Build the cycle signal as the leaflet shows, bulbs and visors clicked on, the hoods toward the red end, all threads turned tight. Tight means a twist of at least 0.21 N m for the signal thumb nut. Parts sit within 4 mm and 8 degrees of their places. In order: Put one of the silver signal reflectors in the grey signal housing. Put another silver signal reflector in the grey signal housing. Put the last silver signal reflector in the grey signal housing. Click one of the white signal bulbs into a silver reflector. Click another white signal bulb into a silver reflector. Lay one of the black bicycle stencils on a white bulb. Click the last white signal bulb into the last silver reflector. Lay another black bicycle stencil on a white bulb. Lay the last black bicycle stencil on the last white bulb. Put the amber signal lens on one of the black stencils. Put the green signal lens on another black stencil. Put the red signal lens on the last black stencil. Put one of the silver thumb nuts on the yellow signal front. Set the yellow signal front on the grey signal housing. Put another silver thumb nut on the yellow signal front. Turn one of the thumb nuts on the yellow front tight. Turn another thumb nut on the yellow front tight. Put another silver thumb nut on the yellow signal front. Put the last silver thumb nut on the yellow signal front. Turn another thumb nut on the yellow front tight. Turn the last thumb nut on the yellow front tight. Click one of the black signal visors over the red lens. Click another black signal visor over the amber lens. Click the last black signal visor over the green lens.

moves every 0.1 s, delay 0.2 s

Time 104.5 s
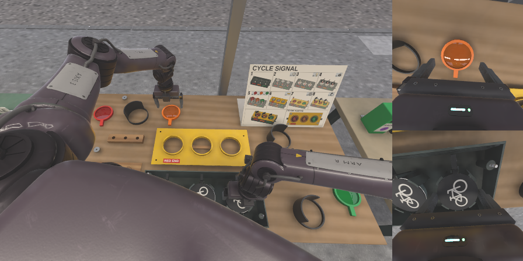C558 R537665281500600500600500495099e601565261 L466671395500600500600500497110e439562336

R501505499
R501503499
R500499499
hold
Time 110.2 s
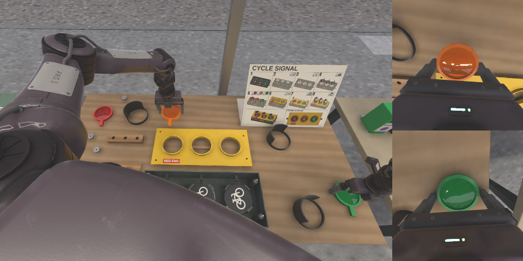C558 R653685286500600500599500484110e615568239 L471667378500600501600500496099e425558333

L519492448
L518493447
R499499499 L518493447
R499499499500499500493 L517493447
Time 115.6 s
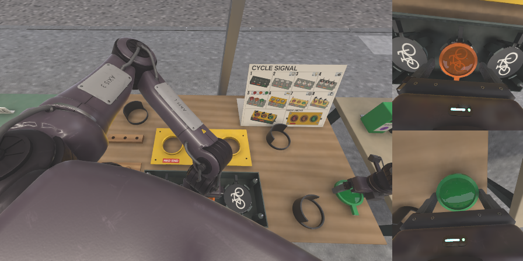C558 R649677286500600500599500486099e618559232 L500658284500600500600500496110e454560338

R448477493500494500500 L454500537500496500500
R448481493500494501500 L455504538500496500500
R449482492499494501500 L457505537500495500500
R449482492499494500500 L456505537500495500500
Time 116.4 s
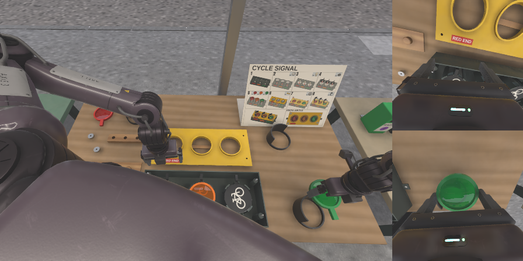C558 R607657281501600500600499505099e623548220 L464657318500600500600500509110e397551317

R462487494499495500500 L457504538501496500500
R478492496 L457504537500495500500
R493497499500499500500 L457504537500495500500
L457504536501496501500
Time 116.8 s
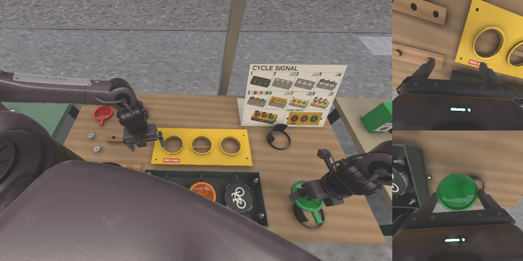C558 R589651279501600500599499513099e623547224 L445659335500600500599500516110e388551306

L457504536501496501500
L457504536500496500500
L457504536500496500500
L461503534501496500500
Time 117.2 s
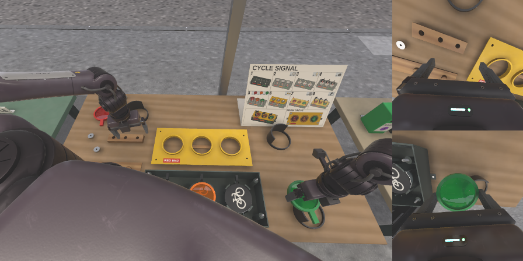C558 R588651279501600500599499514099e623547224 L425662352500600500597500523110e387551304

L467502528501496501500
L481501515
L495499504
hold
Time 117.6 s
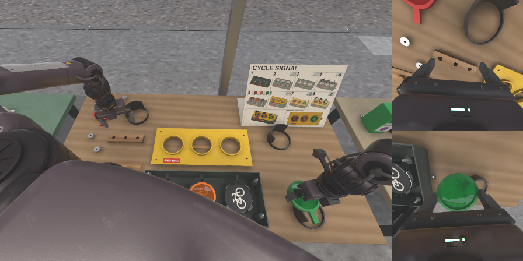C558 R588651278501600500599499514099e623547223 L410664366500600500596500528110e390552308

hold
hold
hold
R501500499
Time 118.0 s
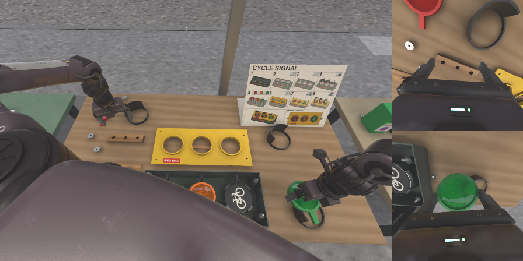C558 R588651279501600500599499514099e623547224 L409663367500600500596500528110e390552308

L501499498
hold
hold
hold
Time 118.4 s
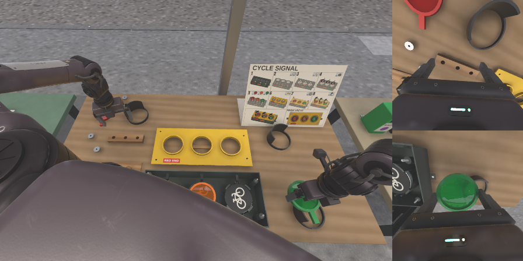C558 R588651278501600500599499514099e623547223 L409664367499600500596500528110e390552308

hold
B499502499
B497510496
B494521492
L498501499500500499500 B491531489
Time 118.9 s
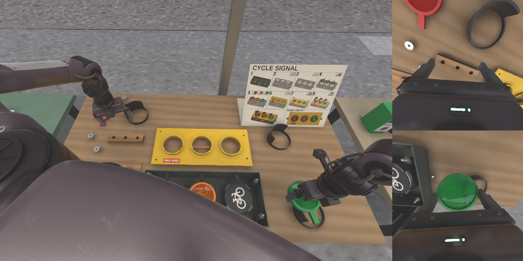C558 R588651279501600500599500514099e621547223 L409663367499600500596501528110e389552309

B489540486
B487547483
R498498500500500500500 B486551481
B485553480
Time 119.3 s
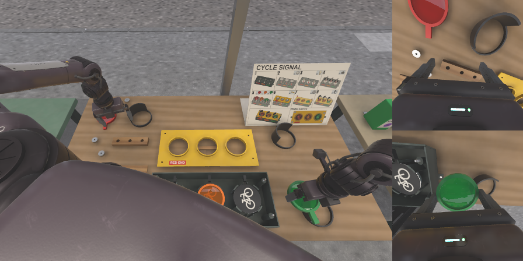C558 R588651279501600500599500514099e619547224 L409663367500600500596500528110e387552310

L501498499 B485554480
B486552480
B487547482
B488541485
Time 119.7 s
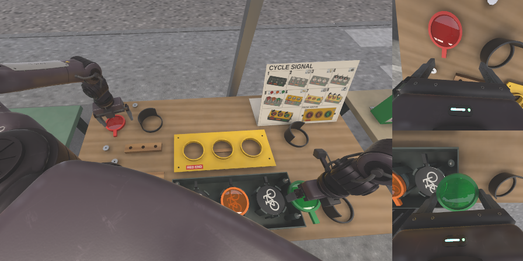C558 R588651279500600500599500513099e620547223 L409664367500600500596500528110e388552310

B490533488
B493524491
B497513495
hold
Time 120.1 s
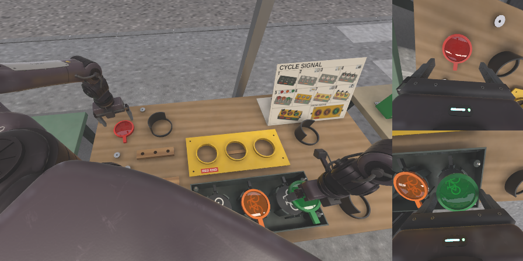C558 R589650278501600500599499514099e624547222 L411664366500600500596500528110e391552308

hold
hold
hold
hold
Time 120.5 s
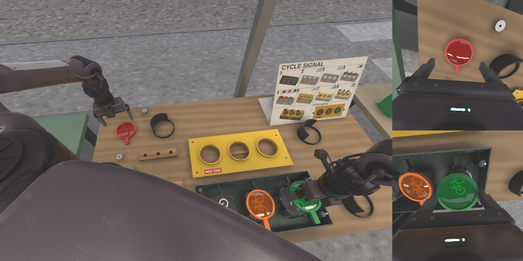C558 R589651278500600500599500513099e623547223 L410663367500600500596500528110e390551308

hold
hold
hold
hold
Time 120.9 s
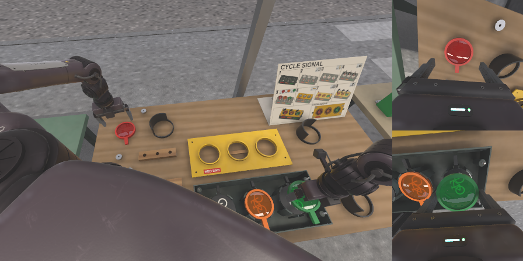C558 R588651278501600500599500514099e623547223 L409664367500600500596500528110e390552308

hold
R500514499 L502515500500501500500
R500527500500501500500 L504532501
R500528500 L504539500500501500500
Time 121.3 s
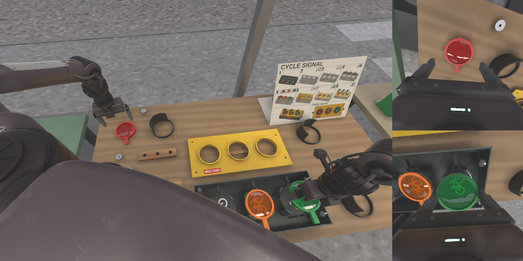C558 R588651279500600500599500513099e623548224 L410664367500600500596500528110e391552310

R501521500 L503536500
R501511498501500500500 L500527498
L500516498
L500506498
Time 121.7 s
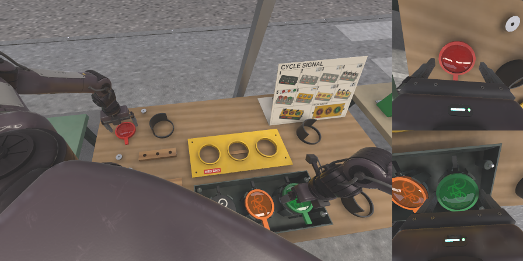C558 R588663279500600499599500513099e622553226 L411681367500600499596500527110e398557316

hold
L500499499
L500499499500500500484
L501499499
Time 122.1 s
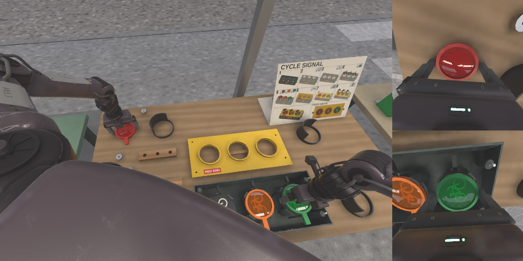C558 R588663279500600500599500513099e622553226 L411684367500600500596500527110e399558318

R500499499
hold
hold
hold
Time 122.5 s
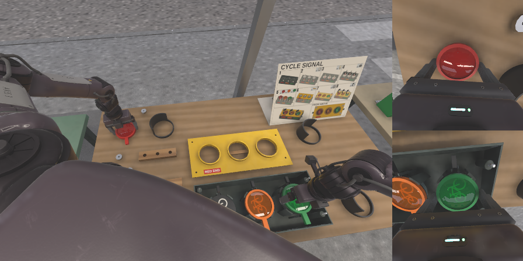C558 R588663279500600500599500513099e622553226 L411684367500600500596500527099e399558318

L500499499500500500493
L500499499500500500504
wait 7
R500500499
R499502499500501500500
R500504498
R500505498
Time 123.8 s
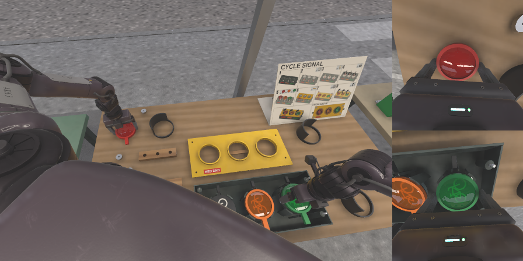C558 R588663279500600500599500512099e622553227 L411684367500600500596500527099e399558318

R500505499
R500505499
R500505498
R500503498
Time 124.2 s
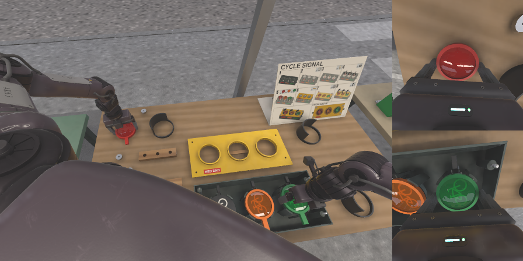C558 R588666279500600500599500512099e622554227 L411684367500600500596500527099e399558318

R500499499
hold
R501500499
hold
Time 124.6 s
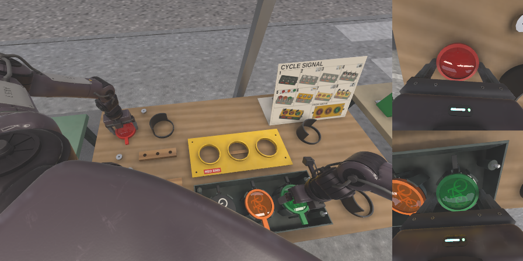C558 R588666279500600500599500512099e622554228 L411684367500600500596500527099e399558318

hold
hold
R500500498500500500511
hold
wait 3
